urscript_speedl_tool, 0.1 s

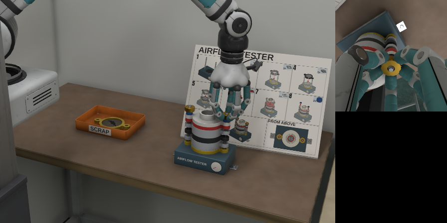R 174 528 1188, 0 100 0, -30 0 -95, 22, tips 0 -19 147, 19 -5 146, 11 15 147, -12 15 146, -18 -6 147. Camera 690, 1 40 91, 100 -2 0

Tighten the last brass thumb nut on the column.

speedl(in_tool([-0.001, -0.001, 0.005, 0.01, 0.04, 1.99]), a=5)
rq_move(244)
set_thumb([0.000, -0.044, 0.020])
set_index([0.048, -0.012, 0.026])
set_middle([0.030, 0.041, 0.026])
set_ring([-0.023, 0.043, 0.025])
set_little([-0.049, -0.012, 0.026])
